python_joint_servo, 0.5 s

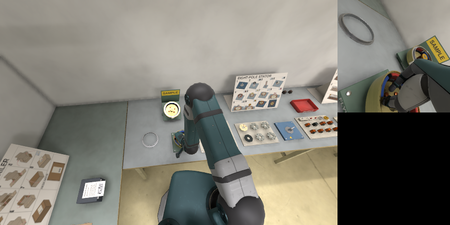R joints -30 66 128 -57 -15, 410 209 853, 18 -8 -98, 74 67 8, 5, tips 16 33 125, 16 62 126, 6 44 68. Torso joints 817. Base. Head 14 55. Camera 10 191 1758, 56 14 -82, 24 -97 0
arm.servo_j([-0.524, 1.154, 2.233, -0.992, -0.262])
arm.gripper.move(0.005)
arm.move_thumb(0.016, 0.033, 0.125)
arm.move_index(0.016, 0.062, 0.126)
arm.move_middle(0.006, 0.044, 0.068)
torso.move(0.817)
base.move(0.000, 0.000, 0.000)
head.move(0.244, 0.959)

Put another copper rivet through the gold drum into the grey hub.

arm.servo_j([-0.519, 1.069, 2.292, -0.966, -0.266])
arm.gripper.move(0.009)
arm.move_thumb(0.016, 0.029, 0.125)
arm.move_index(0.015, 0.064, 0.126)
arm.move_middle(0.006, 0.044, 0.070)
